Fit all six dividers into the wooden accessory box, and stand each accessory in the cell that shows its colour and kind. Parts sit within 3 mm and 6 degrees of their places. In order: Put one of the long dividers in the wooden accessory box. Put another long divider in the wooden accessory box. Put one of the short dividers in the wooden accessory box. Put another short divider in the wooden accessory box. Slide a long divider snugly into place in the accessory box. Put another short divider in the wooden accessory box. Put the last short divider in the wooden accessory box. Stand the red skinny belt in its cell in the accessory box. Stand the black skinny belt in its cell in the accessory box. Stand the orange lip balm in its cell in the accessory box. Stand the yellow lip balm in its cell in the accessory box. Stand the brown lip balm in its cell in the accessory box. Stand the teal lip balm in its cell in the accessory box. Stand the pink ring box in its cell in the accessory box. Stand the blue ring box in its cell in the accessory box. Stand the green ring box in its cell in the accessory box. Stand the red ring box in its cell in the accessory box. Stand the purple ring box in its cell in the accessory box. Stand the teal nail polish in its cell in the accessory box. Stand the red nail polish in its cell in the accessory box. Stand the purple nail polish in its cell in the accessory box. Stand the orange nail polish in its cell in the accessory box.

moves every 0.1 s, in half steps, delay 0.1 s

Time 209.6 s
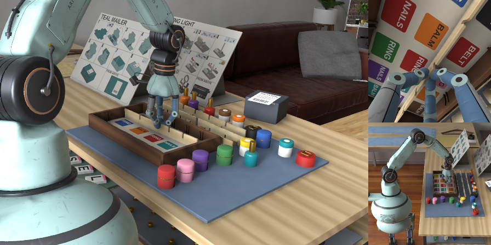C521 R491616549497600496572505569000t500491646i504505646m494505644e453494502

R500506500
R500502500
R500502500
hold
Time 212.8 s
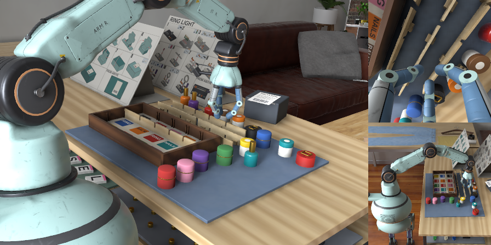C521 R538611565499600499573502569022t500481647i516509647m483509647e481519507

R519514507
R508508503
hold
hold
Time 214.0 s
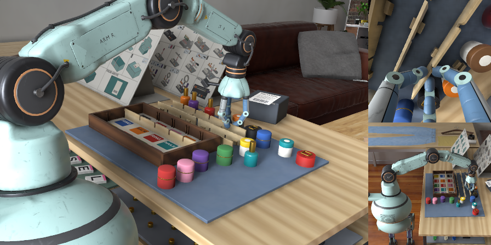C521 R544619567500600500573500568008t500488647i510506647m489507647e486528508

Ri500499499m505496499
Rt500502499i498498499m504497499
Rt500512494i488492493m510493493
Rt500521488i478486484m519488484
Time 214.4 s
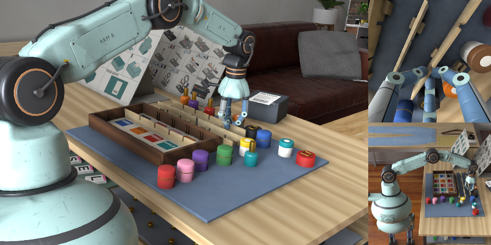C521 R544620567500600500573500568004t500488647i508505647m493505647e486528508

Rt500526484i472483477m526483477
Ri474483478
Rm524484479
R500496500t500523485i474484477m525484478
R500490500
R500478500
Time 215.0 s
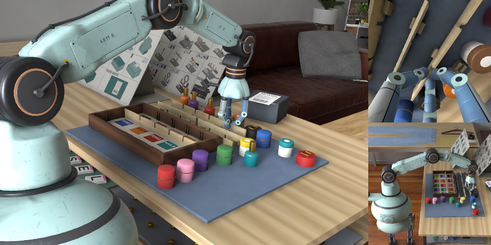C521 R544620567500600500573500568000t500490646i505504646m495504646e485528508

R498458500500498500500
R492440499500492500500
R474442496500472500500
R456454494500452498500
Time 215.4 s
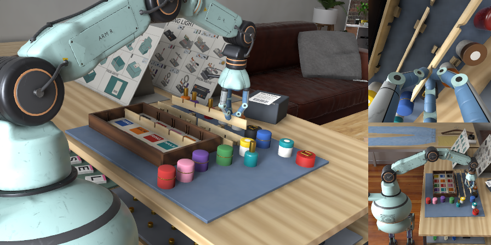C521 R543611567500600500571500570000t500491646i505505646m495505646e484523507

R444466494498442498500
R442478494498440500500
R444486494498440500500
R444488494500440500500
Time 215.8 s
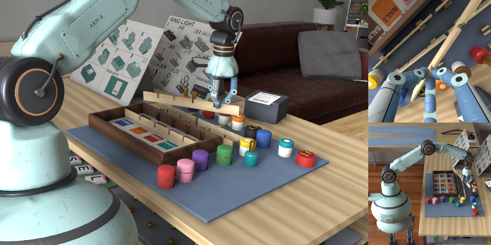C521 R532603566501600500538499592000t500491646i505505646m495505646e475510505

R442488494498440500500
R444490494498440500500
R444494496498440500500
R444494494498440500500
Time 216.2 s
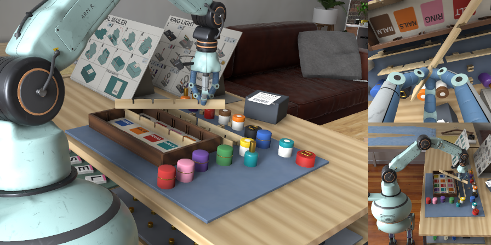C521 R520601564502600500493500600000t500491646i505505646m495505646e467502504

R444494494498438500500
R444496494498440500500
R444498494498440500500
R444498494498440500500
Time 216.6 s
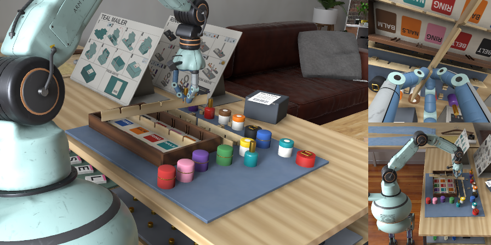C521 R508600563502600500450501587000t500491646i505505646m495505646e459496502

R444498494498440500500
R444498494498440500500
R444500496498442500500
R444502494498442500500
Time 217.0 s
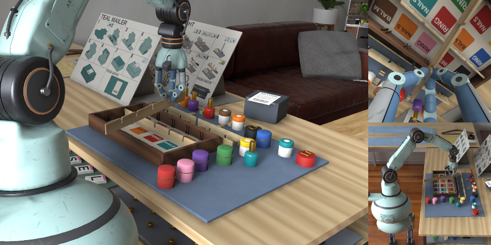C521 R495599561502600500417502555000t500491646i505505646m495505646e452491500

R444502494498440500500
R444502494498440500500
R446504494498440500500
R444506494498440502500
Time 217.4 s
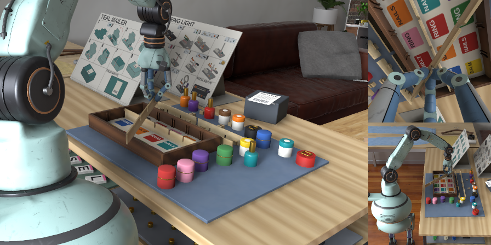C521 R483600560503600500401503513000t500491646i505505646m495505646e445488498

R442506494498440502500
R444508494498442500500
R446512496498442500500
R446516494498444500500
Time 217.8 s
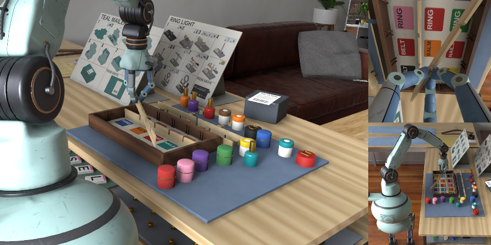C521 R471601559503600500405502468000t500491646i505505646m495505646e439486496

R456518496498452500500
R466518497498462500500
R478516499500478500500
R488516498500488500500
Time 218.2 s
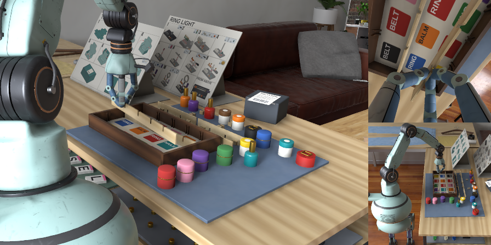C521 R461605558503600499423502436000t500491646i505505646m495505646e435486496

hold
R498504500
hold
R500500500500500500500
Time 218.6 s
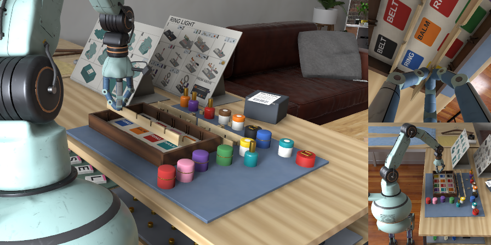C521 R459607557503600499427502432000t500491646i505505646m495505646e434486497

hold
hold
R504502501498500498500
R506506499496500497500
hold
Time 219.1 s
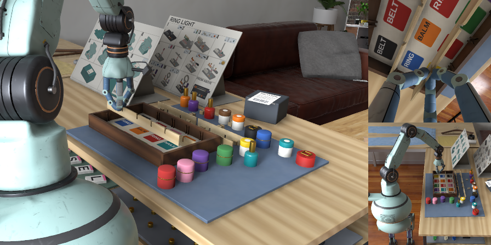C521 R460607557504600499427502432000t500491646i505505646m495505646e434486497

R502502500498498500500
hold
hold
R498502498
hold
